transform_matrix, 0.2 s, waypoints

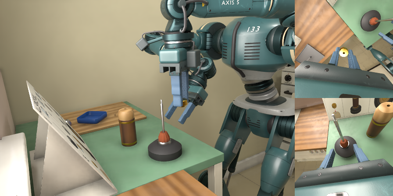R 494 40 962, 74 4 -68, 4 -100 0, 58. L 609 217 1085, 0 -1 -100, -88 -47 0, 26. Base. Camera 966 655 1247, -50 -83 -26, -84 53 -9
right matrix: 0.674 0.045 0.737 0.494 0.028 -0.999 0.035 0.040 0.738 -0.003 -0.675 0.962; gripper: 0.058
left matrix: 0.470 -0.883 0.000 0.609 -0.883 -0.470 -0.009 0.217 0.008 0.004 -1.000 1.085; gripper: 0.026
base: 0.000 0.000 0.000

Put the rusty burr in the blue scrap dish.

right matrix: 0.674 0.046 0.737 0.505 0.028 -0.999 0.036 0.040 0.738 -0.004 -0.675 0.953
left matrix: 0.470 -0.883 0.000 0.609 -0.883 -0.470 -0.007 0.217 0.006 0.003 -1.000 1.085; gripper: 0.012
